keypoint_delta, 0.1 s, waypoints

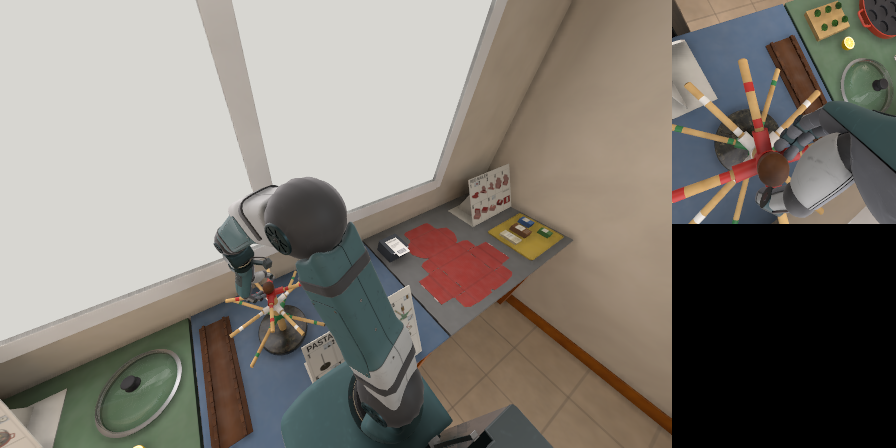R -224 631 399, 39 80 46, -52 60 -61, 44, tips 15 17 124, 24 77 125, 7 76 125. Base. Camera 966, 0 67 74, 100 0 0

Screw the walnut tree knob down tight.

R548501482379496551443502519t500501500i500499500m500500500 B500500500
